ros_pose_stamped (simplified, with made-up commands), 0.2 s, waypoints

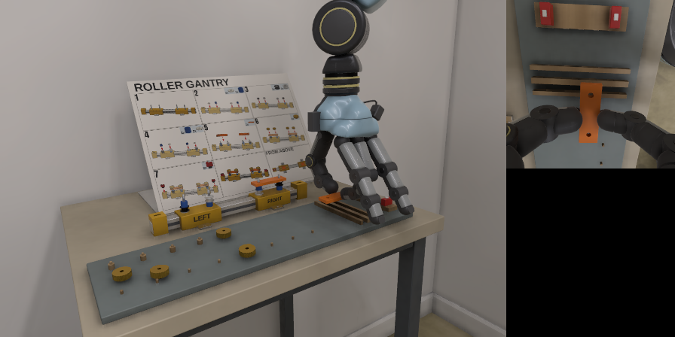R 583 -372 54, 0 0 -100, -64 77 0, 14, tips 0 -21 158, 30 115 165, 0 17 160, -30 112 167. Camera 618 261 272, 18 -95 -26, -98 -17 -5
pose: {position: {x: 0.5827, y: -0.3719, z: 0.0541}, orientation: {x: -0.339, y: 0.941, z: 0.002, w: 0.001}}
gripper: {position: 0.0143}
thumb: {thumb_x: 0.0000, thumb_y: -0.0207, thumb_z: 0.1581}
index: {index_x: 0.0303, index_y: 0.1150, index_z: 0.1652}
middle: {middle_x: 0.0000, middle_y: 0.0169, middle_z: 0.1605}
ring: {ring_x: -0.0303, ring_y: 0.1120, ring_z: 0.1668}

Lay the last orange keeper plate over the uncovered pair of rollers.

pose: {position: {x: 0.6384, y: -0.3690, z: 0.0614}, orientation: {x: -0.338, y: 0.941, z: 0.003, w: 0.001}}
gripper: {position: 0.0000}
thumb: {thumb_x: 0.0000, thumb_y: -0.0187, thumb_z: 0.1566}
index: {index_x: 0.0303, index_y: 0.1108, index_z: 0.1681}
middle: {middle_x: 0.0000, middle_y: 0.0129, middle_z: 0.1589}
ring: {ring_x: -0.0303, ring_y: 0.1059, ring_z: 0.1708}
